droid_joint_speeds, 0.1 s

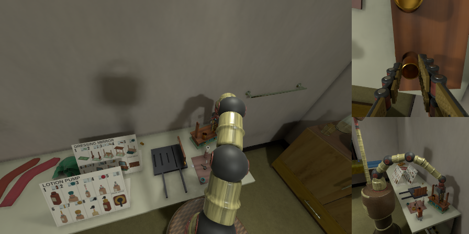R joints 49 43 26 61 -2 48 48, 510 -559 140, 0 -5 -100, 99 -10 1, 26. Torso joints 318. Base. Head -33 43. Camera 47 138 1016, 61 -40 -69, -55 -84 0

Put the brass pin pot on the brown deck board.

[0.00, 0.06, 0.00, -0.03, 0.00, -0.02, 0.00, 1.00, 0.000, 0.000, 0.000, 0.00, 0.00, 0.00]
